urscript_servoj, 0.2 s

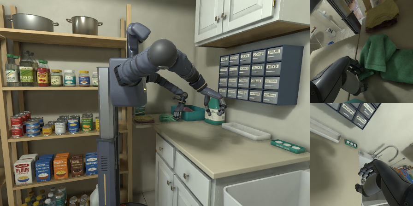R joints 109 57 -112 130 52 -68 83, 500 -195 1122, 9 0 -100, 100 1 9, 27, tips 15 26 125, 21 68 125, 4 68 125, -12 68 122, -27 70 110. L joints 92 81 -124 81 120 -77 -135, 349 522 928, 8 12 -99, 55 83 14, 36, tips 15 -21 124, 21 -72 126, 4 -72 125, -13 -73 122, -27 -75 109. Torso joints 807. Base. Camera 288 -1078 1286, -9 99 -13, 100 10 1
servoj([1.9066, 0.9937, -1.9540, 2.2649, 0.9037, -1.1947, 1.4407]) # right
rq_move(183) # right
set_thumb([0.015, 0.026, 0.125]) # right
set_index([0.021, 0.068, 0.125]) # right
set_middle([0.004, 0.068, 0.125]) # right
set_ring([-0.012, 0.068, 0.122]) # right
set_little([-0.027, 0.070, 0.110]) # right
servoj([1.5996, 1.4099, -2.1643, 1.4054, 2.0961, -1.3470, -2.3543]) # left
rq_move(159) # left
set_thumb([0.015, -0.021, 0.124]) # left
set_index([0.021, -0.072, 0.126]) # left
set_middle([0.004, -0.072, 0.125]) # left
set_ring([-0.013, -0.073, 0.122]) # left
set_little([-0.027, -0.075, 0.109]) # left
set_torso([0.807])
set_base([0.000, 0.000, 0.0000])

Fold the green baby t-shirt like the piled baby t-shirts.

set_little([-0.027, 0.071, 0.110]) # right
servoj([1.5962, 1.4078, -2.1645, 1.3997, 2.0985, -1.3457, -2.3592]) # left
rq_move(158) # left
set_thumb([0.015, -0.020, 0.124]) # left
set_base([0.000, 0.000, -0.0001])
